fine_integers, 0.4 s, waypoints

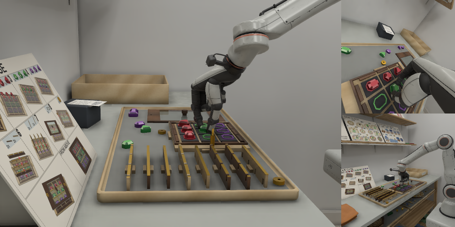R 583 -65 54, 1 -1 -100, 48 -88 2, 11, tips 21 44 177, 22 88 178, 9 63 94, -14 59 84, -31 58 76. Base. Camera 765 954 332, -7 -97 -23, -100 7 2
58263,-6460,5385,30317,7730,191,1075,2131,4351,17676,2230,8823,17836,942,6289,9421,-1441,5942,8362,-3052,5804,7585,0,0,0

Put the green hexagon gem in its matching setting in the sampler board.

58248,-6481,5296,30316,7725,187,1025,2120,4306,17686,2228,8831,17837,933,6289,9431,-1427,5905,8368,-3022,5804,7649,2,0,-1
